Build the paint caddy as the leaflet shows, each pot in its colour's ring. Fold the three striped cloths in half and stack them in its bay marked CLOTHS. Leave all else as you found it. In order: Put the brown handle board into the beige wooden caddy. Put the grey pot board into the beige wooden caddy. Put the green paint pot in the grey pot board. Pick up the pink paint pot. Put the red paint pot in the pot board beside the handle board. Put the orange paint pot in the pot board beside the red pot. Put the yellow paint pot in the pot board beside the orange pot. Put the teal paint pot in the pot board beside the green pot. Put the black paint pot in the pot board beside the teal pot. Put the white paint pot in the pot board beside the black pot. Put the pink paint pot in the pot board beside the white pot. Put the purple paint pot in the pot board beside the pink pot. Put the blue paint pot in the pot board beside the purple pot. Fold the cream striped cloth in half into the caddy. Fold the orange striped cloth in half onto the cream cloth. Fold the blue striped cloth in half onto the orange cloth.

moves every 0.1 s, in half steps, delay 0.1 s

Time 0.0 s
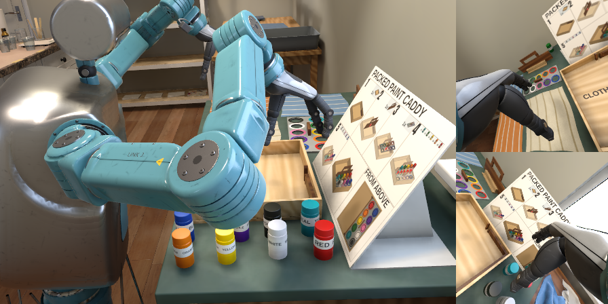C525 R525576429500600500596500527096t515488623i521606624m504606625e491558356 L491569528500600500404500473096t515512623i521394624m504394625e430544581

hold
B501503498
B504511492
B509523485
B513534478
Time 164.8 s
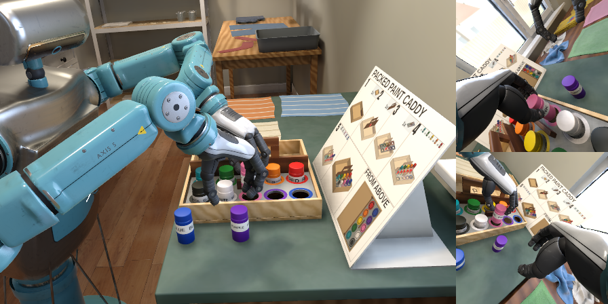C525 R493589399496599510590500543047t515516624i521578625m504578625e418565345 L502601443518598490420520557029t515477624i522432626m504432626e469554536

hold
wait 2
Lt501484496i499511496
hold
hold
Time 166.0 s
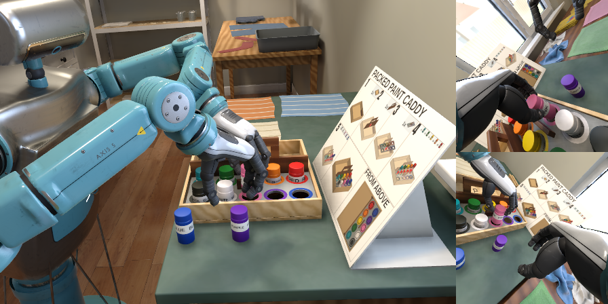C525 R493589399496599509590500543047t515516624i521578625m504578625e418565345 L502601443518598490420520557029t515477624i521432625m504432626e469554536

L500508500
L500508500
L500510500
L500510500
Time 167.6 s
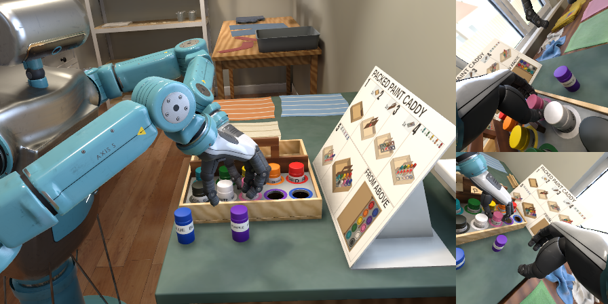C525 R493589399496599510590500543047t515516624i521578625m504578625e418565345 L502610443518598490420520557029t515477624i521432625m504432626e470558535

L500506500
L500506500
L500506500
hold
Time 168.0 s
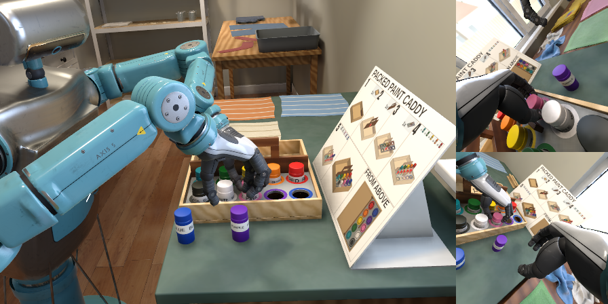C525 R493588399496599509590500543047t515516624i521578625m504578625e418565345 L502611443518598490420521557029t515477624i521432625m504432626e471560535

L500500500
hold
hold
hold
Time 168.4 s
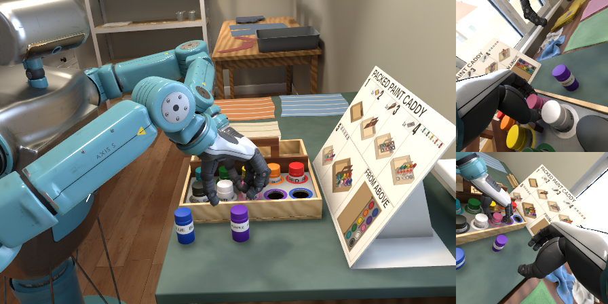C525 R493589399496599510590500543047t515516624i521578625m504578625e418565345 L502611443518598490420520557029t515477624i521432625m504432626e471560535

hold
Lt500484496m501506498
Lt500486497i499509498m501505498
Lt500494499i500504499m500502499
Lt501500500i500499500m499500500
Lt500501500i500499500m499499500
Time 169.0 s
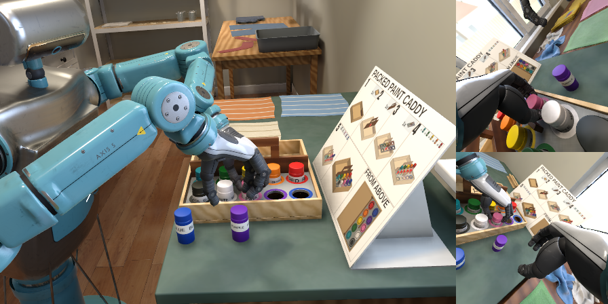C525 R493588399496599509590500543047t515516624i521578625m504578625e418565345 L502611443518598490420520557030t515477624i521432625m505432625e471560535

Lt500502500i500498500m500498500
Lt500502500i500498500m500497500
Lt500502500i500498500
hold
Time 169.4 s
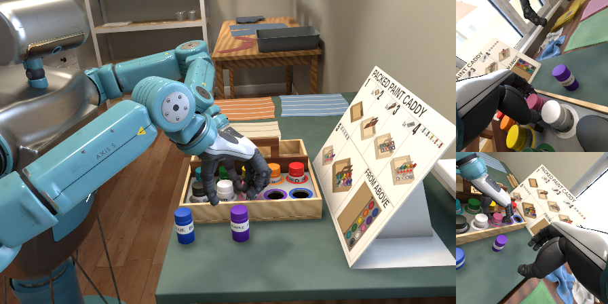C525 R493589399496599509590500543047t515516624i521578625m504578625e418565345 L502611443518598490420520557035t515479624i521429625m504429626e471560535

Li500499500m500498500
Lt500499500i500499500
Lt500499500
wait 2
L500490502
L500478500
L500462500
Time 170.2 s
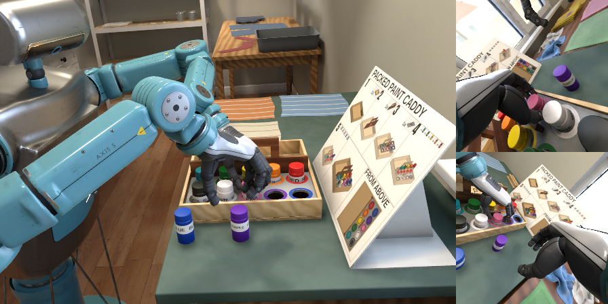C525 R493589399496599509590500543047t515516624i521578625m504578625e418565345 L502610443518598490420520556037t515479624i521428626m504427626e470559535

L500450500502500500500
L499436508502502500500
L498424514502504502500t500501500i500499500e487456516
L497422529505510503500e483454529
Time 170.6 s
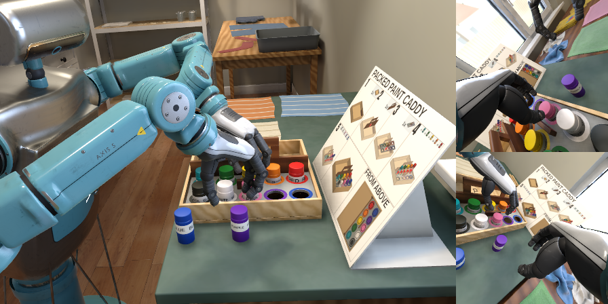C525 R493589399496599510590500543047t515516624i521578625m504578625e418565345 L502598444518598491421520558037t515479624i521427626m504427626e469554536

L495424541507514505500t500502500i500498500m500499500
L493434554505514505500t500501500
L492444560505514505500t500502500i500498500m500498500
L491464570505512505500
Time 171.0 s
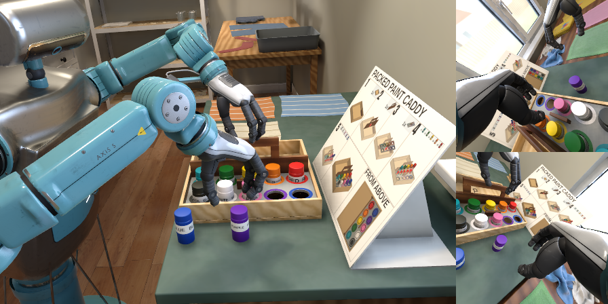C525 R493589399496599510590500543047t515516624i521578625m504578625e418565345 L500583454514599492426515565040t515481624i521426626m504426626e465546545

L493480580503510506500t500502500i500498500m500498500
L492488586503510504500e472512576
L490492589503510504500t500502500i500498500m500498500e466514577
Re500498500 L490496589503510506500e462516573
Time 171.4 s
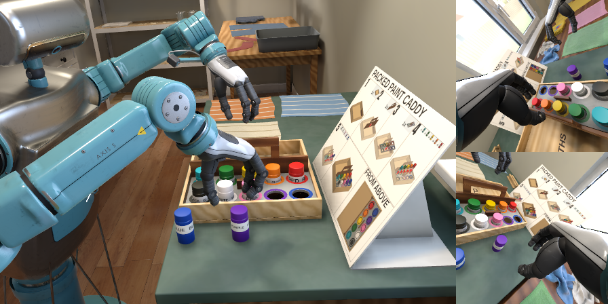C525 R493588399496599510590500543047t515516624i521578625m504578625e418565345 L498578471511599494431512571044t515482624i521424626m504424626e460547559

L493498590503510506500t500502500i500498500m500498500
L493496590503508506500t500502500
L491494591501508504500t500502500i500498500m500498500
L493496590503508504500
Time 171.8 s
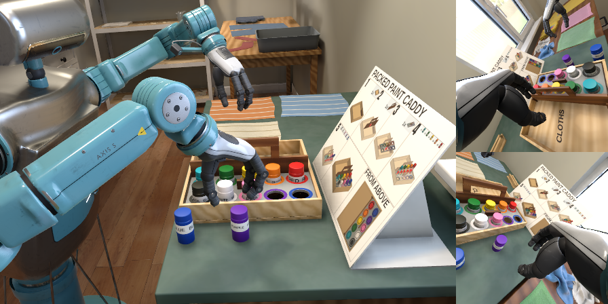C525 R493589399495599510590500543047t515516624i521578625m504578625e417565345 L496578491507600494436509576048t515484624i521422626m504422626e451552574

L495498590503508504500t500502500
L497500590503506504500t500501500
L499500589503506504500t500501500i500499500m500499500
L501502589505506503500t500501500e461514531
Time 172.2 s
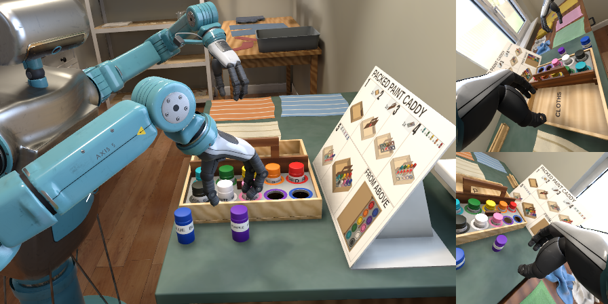C525 R493589399496599510590500543047t515516624i521578625m504578625e417565345 L494577510505600495440507580050t515486624i521421626m504421626e441558585

L501502591505504503500i500499500m500499500e462512529
L499502591505504503500e463514524
L501502589505504503500t500501500i500499500m500499500e467514522
L502502587504504501500e472512517
